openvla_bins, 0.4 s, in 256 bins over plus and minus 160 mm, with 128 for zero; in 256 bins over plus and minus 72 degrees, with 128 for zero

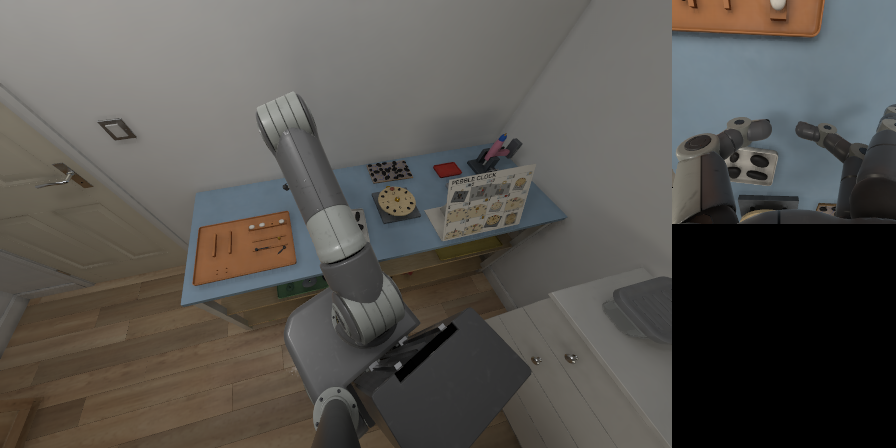R -124 -98 1068, -1 55 84, -22 -81 54, 28, tips 0 -27 158, 30 125 157, 0 24 161, -30 125 157. Base. Head -34 57. Camera 939, 0 -55 -83

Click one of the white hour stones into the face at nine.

59 155 128 128 128 127 47 128 128 128 128 128 128 128 128 128 128 128 128 128 128 128 128 128
